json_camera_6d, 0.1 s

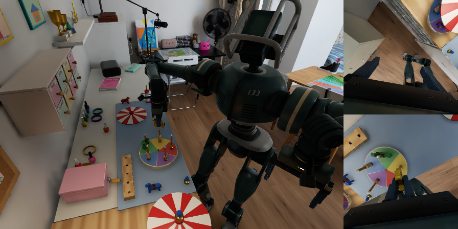R -64 42 952, 1 82 58, 6 -58 81, 16. L 329 206 528, 1 82 58, -70 -41 58, 110. Base. Camera 744, -1 -82 -58
{"right": {"position": [-0.064, 0.042, 0.952], "rotation": [-0.998, -0.029, 0.050, 0.057, -0.577, 0.815], "gripper": 0.016}, "left": {"position": [0.329, 0.206, 0.528], "rotation": [-0.711, 0.410, -0.571, -0.703, -0.407, 0.583], "gripper": 0.110}, "base": [0.000, 0.000, 0.000]}

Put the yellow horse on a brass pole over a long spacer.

{"right": {"position": [-0.064, 0.047, 0.956], "rotation": [-0.998, -0.029, 0.050, 0.057, -0.577, 0.815], "gripper": 0.000}, "left": {"position": [0.329, 0.206, 0.528], "rotation": [-0.711, 0.410, -0.571, -0.703, -0.407, 0.583], "gripper": 0.110}, "base": [0.000, 0.000, 0.000]}
